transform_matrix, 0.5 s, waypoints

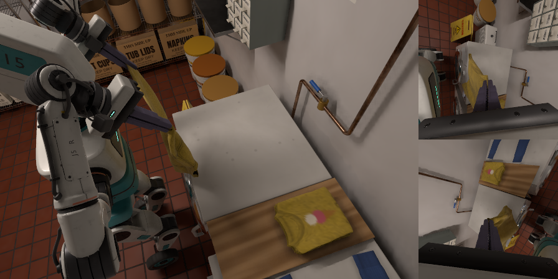R 321 -224 479, 57 7 -82, -81 -10 -57, 3. L 287 90 449, 51 -6 -86, 85 17 50, 3. Base. Camera 333 -638 947, 13 57 -82, 92 -37 -11
right matrix: 0.118 -0.813 0.570 0.321 -0.993 -0.096 0.069 -0.224 -0.002 -0.574 -0.819 0.479; gripper: 0.003
left matrix: -0.111 0.852 0.511 0.287 0.984 0.166 -0.062 0.090 -0.138 0.496 -0.857 0.449; gripper: 0.003
base: 0.000 0.000 0.000

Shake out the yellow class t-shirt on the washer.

right matrix: 0.119 -0.813 0.570 0.321 -0.993 -0.096 0.069 -0.224 -0.001 -0.574 -0.819 0.479
left matrix: -0.112 0.851 0.513 0.287 0.984 0.167 -0.062 0.090 -0.138 0.497 -0.856 0.449; gripper: 0.000
